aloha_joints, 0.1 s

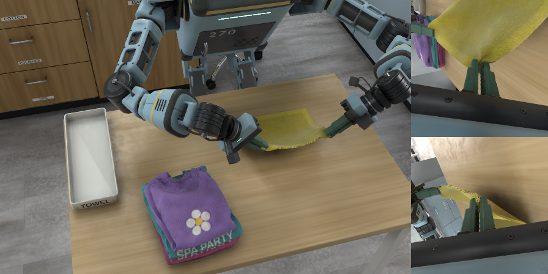R joints 102 32 -59 84 103 -73 -136, 593 -66 894, 0 74 -68, -1 -68 -74, 4. L joints 106 43 -67 85 -66 71 -144, 589 138 894, 0 -74 -68, -1 68 -74, 6. Torso joints 316. Base. Camera 1327 -414 1828, -64 16 -75, 24 97 1
[1.857, 0.747, -1.163, 1.486, -1.147, 1.237, -2.508, 0.06, 1.779, 0.559, -1.027, 1.470, 1.800, -1.269, -2.367, 0.04, 0.316, 0.000, 0.000, 0.000]

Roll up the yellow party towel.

[1.804, 0.777, -1.088, 1.495, -1.032, 1.197, -2.531, 0.06, 1.718, 0.585, -0.937, 1.491, 1.897, -1.220, -2.380, 0.00, 0.315, 0.000, 0.000, 0.000]
